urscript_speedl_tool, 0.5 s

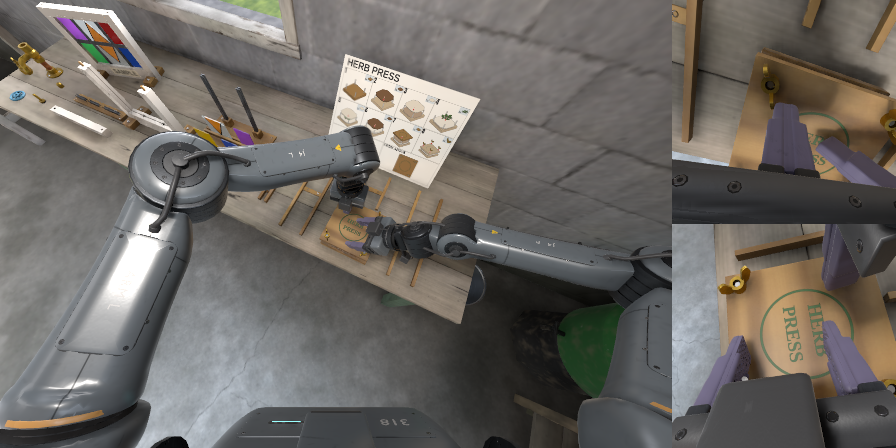R 62 651 225, -64 70 32, 44 0 90, 70. L 36 641 304, 0 100 0, 95 0 -31, 0. Base. Head 0 69. Camera 730, 0 93 37, 100 0 0

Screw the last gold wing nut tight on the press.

speedl(in_tool([0.000, 0.000, 0.000, 0.00, 0.00, 0.00]), a=5) # right
rq_move(64) # right
speedl(in_tool([0.002, -0.003, -0.023, 0.00, -0.01, 0.00]), a=5) # left
rq_move(217) # left
set_base([0.000, 0.000, 0.000])
set_head([0.00, 0.00])
